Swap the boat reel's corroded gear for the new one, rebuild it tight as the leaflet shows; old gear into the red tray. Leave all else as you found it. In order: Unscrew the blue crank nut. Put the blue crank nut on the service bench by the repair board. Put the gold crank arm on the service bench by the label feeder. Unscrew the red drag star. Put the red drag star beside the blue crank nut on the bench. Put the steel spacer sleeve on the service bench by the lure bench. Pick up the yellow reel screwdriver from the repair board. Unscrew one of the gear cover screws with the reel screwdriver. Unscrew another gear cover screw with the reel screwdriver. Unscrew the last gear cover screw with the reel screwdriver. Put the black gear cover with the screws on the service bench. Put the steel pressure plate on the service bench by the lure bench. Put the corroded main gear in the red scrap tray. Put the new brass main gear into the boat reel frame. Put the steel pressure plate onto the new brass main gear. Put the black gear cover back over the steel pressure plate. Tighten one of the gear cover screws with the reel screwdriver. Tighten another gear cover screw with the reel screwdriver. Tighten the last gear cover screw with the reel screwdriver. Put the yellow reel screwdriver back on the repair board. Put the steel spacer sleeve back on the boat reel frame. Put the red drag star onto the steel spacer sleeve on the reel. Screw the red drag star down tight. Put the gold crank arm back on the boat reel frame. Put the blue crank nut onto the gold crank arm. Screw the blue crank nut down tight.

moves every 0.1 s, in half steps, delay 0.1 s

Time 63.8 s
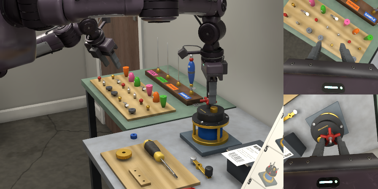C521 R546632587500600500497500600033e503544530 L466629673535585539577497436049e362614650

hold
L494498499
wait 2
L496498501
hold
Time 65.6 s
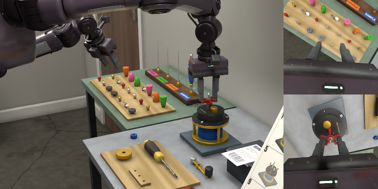C521 R543632589500600500408500460033e503538532 L465628673535585539577497436049e361614650

R490498498500388500500e499486506
R491498496500388500500e499488504
R493498497500388500500
R495498495500386500500e500506498
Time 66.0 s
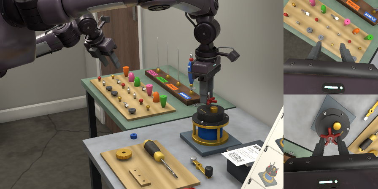C521 R542632588500600500459500409033e503536531 L466628673535585539577497436049e361614650

R495498495500386500500
R497498495500386502500
R499498496500388502500
R501498496500388500500
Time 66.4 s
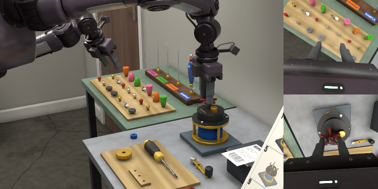C521 R542632586499600500551500414033e503536530 L465628673535585539577497436049e361614650

R501498496500386500500e502508502
R503498496500386500500
R504498499500386500500
R504498501500388500500e503500515
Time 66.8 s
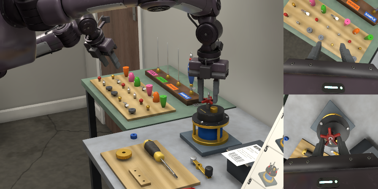C521 R543632586500600500598500483033e503536530 L466628673535585539577497436049e361614650

R504498503500388500500
R503498505500388500500
R503498505500388500500
R501498504500412500500
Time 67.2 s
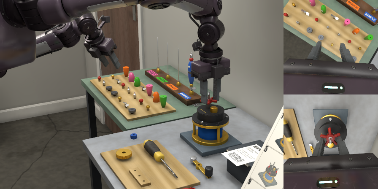C521 R545632586500600500578500563033e503534531 L466628673535585539577497436049e361614650

R499498504500458500500
hold
hold
R498498502500500500535
hold
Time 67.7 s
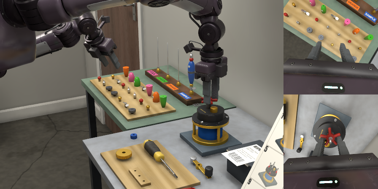C521 R545632586500600500565500576033e503534532 L465628673535585539577497436049e361614650

hold
hold
hold
hold
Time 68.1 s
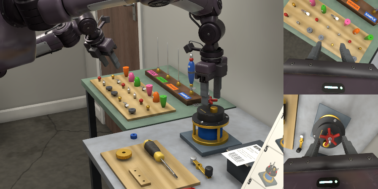C521 R545632587500600500565500576068e503534532 L465629673535585539577497436049e361614650

R496498499500508500500
R491498504500550500500
R486498508500592500500
R487498506500610500500
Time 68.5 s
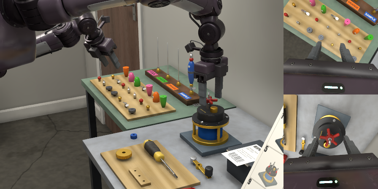C521 R545632587500600500576500565068e503535532 L465628673535585539577497436049e361614650

R494498501500614500500
R496498499500614500500e502510502
R496498499500614500500
R498498502500614498500
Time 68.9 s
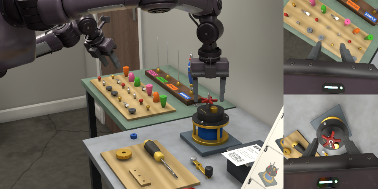C521 R544632588499600500597501475068e503538531 L465629673535585539577497436049e361614650

R498498500498616500500
R496498499500614500500e502508509
R496498499500614500500
R496498499500614500500
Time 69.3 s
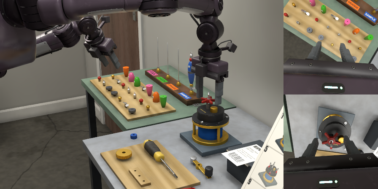C521 R544632588499600500552500415068e503540530 L466628673535585539577497436049e361614650

R496498499500614500500
R498498500500614498500
R498498500500614500500e501500506
R496498499500614500500
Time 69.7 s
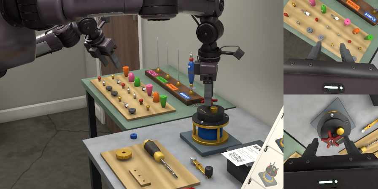C521 R544632588500600501469501405068e503543529 L465628673535585539577497436049e361614650

R498496502500614500500e501498506
R496498499500614500500
R496496499500614500500e501496506
R496498499500614500500
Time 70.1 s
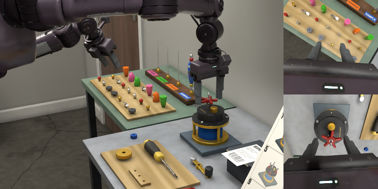C521 R544632588500600501404500473068e503542529 L465629673535585539577497436049e362614650

R498498502500614500500e502498511
R496500497500616500500
R496496499500614500500e501500506
R496498499500614500500
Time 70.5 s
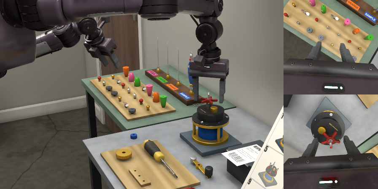C521 R544632588501600500417500556068e503542529 L465629673535585539577497436049e362615650

R496496501500614500500e502496511
R488498498500614500500
R484498501500606500460
R486500499500566500460
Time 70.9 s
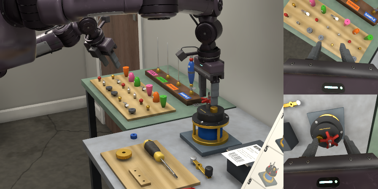C521 R543632588501600500478500598068e503542529 L466628673535585539577497436049e361614650

R494496501500524500460
R496498499500504500500
R496498499500500500460
R496498499500500500460
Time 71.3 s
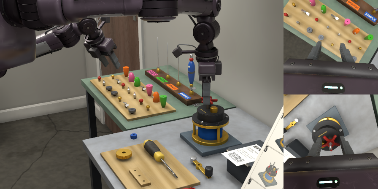C521 R542632588500600499508501600035e503544528 L465629673535585539577497436049e361614650

hold
hold
R496496501500490500500
R496496499500450500500e501492506
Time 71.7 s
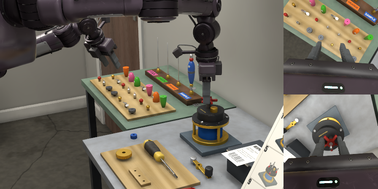C521 R542632588500600499508501600033e503543528 L466628673535585539577497436049e361614650

R497496495502408500500
R499496494502388500500
R501496496500384500500e501490506
R503496496500386500500
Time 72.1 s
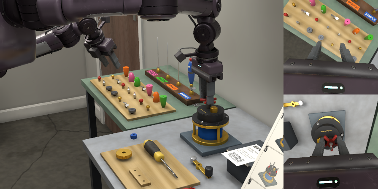C521 R542632586500600500443500582033e503541528 L465628673535585539577497436049e361614650

R502496498500386500500e500484508
R504496499500384500500
R504496501500384500500
R504496503500386500500
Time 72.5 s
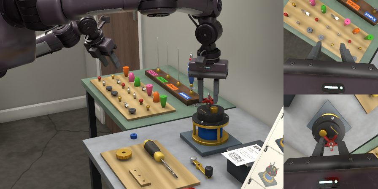C521 R543632585500600500400500509033e503539528 L465629673535585539577497436049e361614650

R503496505500386500500e502486519
R503496507500386500500
R503496507500386500500
R500496508500386500500
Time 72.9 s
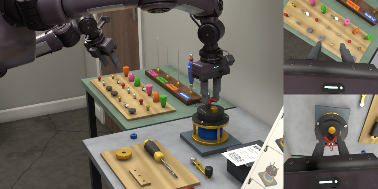C521 R545632586500600500421500438033e503537530 L466628673535585539577497436049e361614650

R500496510500384500500
R498496510500384500500e503500517
R496496509500386500500e503506515
R494496509500386500500e503506515
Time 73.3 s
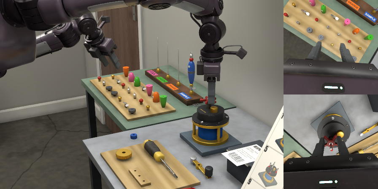C521 R546632587500600500497500400033e503536532 L465629673535585539577497436049e361614650

R494496509500386500500e503502517
R492496509500386500500
R490496508500386500500e502498513
R489496506500386500500e502496513
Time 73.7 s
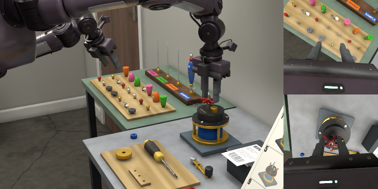C521 R545632589500600500574500433033e503536533 L465628673535585539577497436049e361614650

R489496504500386500500e501500506
R489496502500384500500e501504504
R487496502500384500500
R490496500500386500500
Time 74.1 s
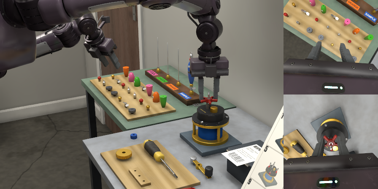C521 R543632589500600500597500524033e503535533 L465628673535585539577497436049e361614650

R490496498500394500500
R492496498500434500500
R496496501500476500500
hold
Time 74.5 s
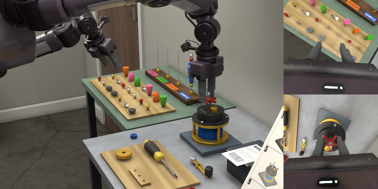C521 R542632589500600500565500576033e503534532 L466628673535585539577497436049e361614650

hold
R495496503500502500535
hold
hold
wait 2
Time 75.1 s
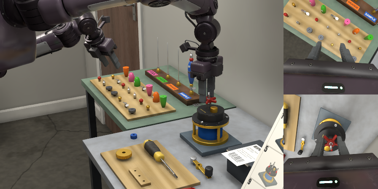C521 R542632589500600500565500576045e503534533 L466628673535585539577497436049e361614650

R498498498
hold
hold
R498498498500508500500
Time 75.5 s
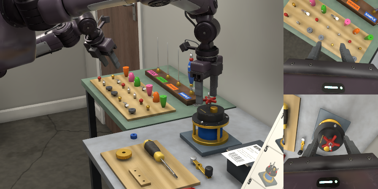C521 R542632589500600500565501576068e503534533 L465628673535585539577497436049e361614650

R501498494500548500500
R506498491500592498500
R503498493500610500500e502508502
R501498496500614500500
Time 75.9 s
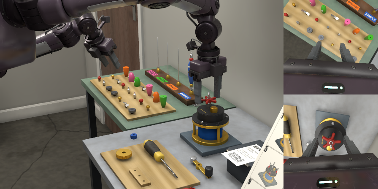C521 R543632588500600500592500538068e503536531 L465628673535585539577497436049e361614650

R498496500500614500500
R496498499500614500500
R496498501500614500500
R496498499498614500500
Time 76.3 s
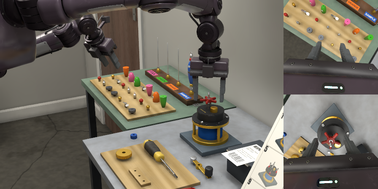C521 R544632588499600500593501464068e503538531 L465628673535585539577497436049e361614650

R496498499498614500500
R498498500500614498500e501506504
R498498500500614498500
R496496499500614500500
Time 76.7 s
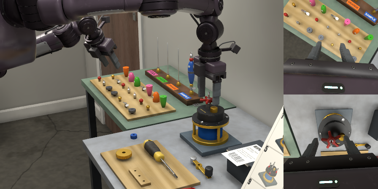C521 R544632588499600500533500406068e503541530 L466629673535585539577497436049e361614650

R496498499500614500500
R498498502500614500500e501500504
R496498499500614500500
R496496499500614500500e501498506
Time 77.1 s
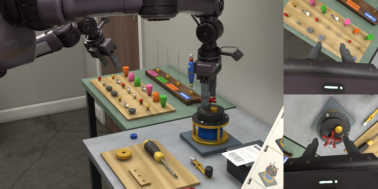C521 R544632588500600501440500420068e503542529 L466628673535585539577497436049e361614650

R496498499500616500500
R498496502500614500500e502500511
R496500499500614500500
R498498500500614500500e501502504
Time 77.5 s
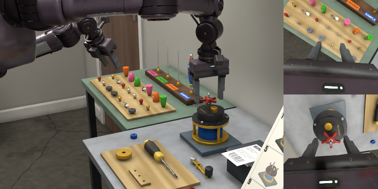C521 R544632588500600500401500483068e503542529 L465628673535585539577497436049e361614650

R496498497500614500500e501494506
R498496500500614500500
R496498501500614500500e502504511
R496500499500614500500e502496513
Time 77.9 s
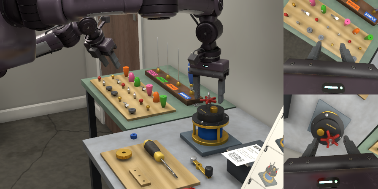C521 R544632588500600500423500564068e503542529 L465628673535585539577497436049e361614650

R504496499500616500500
R511496498500606500460
R507498497500566500460
R502498500500524500460
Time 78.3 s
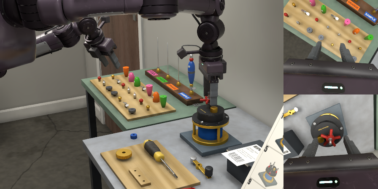C521 R545632588500600500504500600068e503543530 L465628673535585539577497436049e361614650

hold
R496498501500500498460
R496498499500498498462
R497498504500490500500
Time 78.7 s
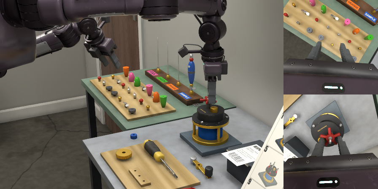C521 R546632587501600499509500600033e503543530 L466628673535585539577497436049e361614650

R497496506500452500500e502490513
R497496507502408500500
R494496509500388500500
R492498509500386500500
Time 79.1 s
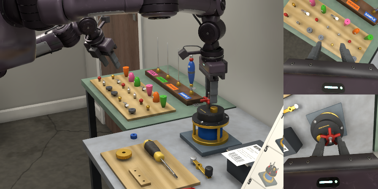C521 R546632588500600500462501593033e504541531 L466628673535585539577497436049e361614650

R492498509502386500500e500484510
R491498506500386500500
R489498506500386500500
R489498504502386500500
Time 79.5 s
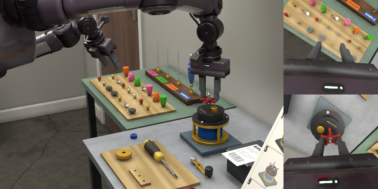C521 R544632589501600500405501531033e503539532 L465628673535585539577497436049e362614650

R489498502500386500500e499486504
R490498500500386500500e499482506
R490498498500386500500e499488504
R491498496500386500500e500502500
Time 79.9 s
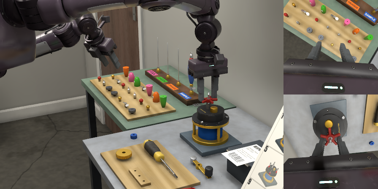C521 R543632589500600500415500448033e503536532 L465628673535585539577497436049e361614650

R491498496500386500500
R493498495500386500500
R495498495500386502500e500504498
R495498493500386502500
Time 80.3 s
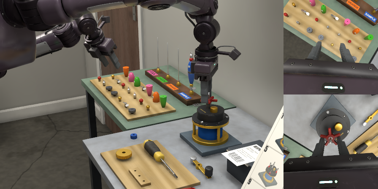C521 R542632588500600500474500403033e503535531 L465628673535585539577497436049e361614650

R497498493502386500500
R499498494502386500500
R501498496500386500500e501504504
R503498496500386500500
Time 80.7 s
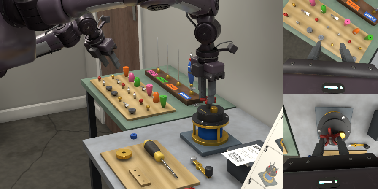C521 R542632586499600500556500417033e503535530 L466628673535585539577497436049e361614650

R503498496500386500500
R504498499500394500500e502502509
R500494500500434500500
R498492500502476500500
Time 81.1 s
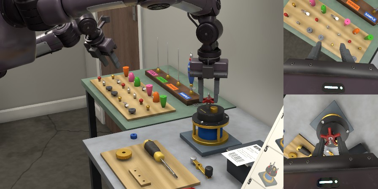C521 R544632586500600499600500493033e503536530 L466628673535585539577497436049e361614650

R496492501
R496494501
hold
hold
R496486501
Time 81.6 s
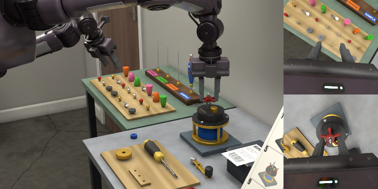C521 R544631586499600500600501498033e503536530 L466628673535585539577497436049e361614650

R496474499
R496462499
R496458499
R498462500
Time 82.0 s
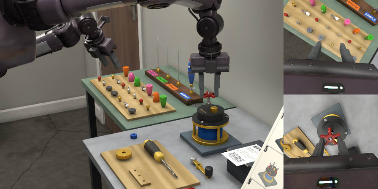C521 R543627586500600500600500498033e502534528 L465628673535585539577497436049e361614650

R496472497
R486472499
R469470500
R443482501
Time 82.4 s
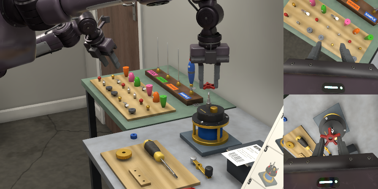C521 R542619586500600500600500498033e501532526 L466629673535585539577497436049e361614650

R416502502
R404518502
R400528503
R402538503
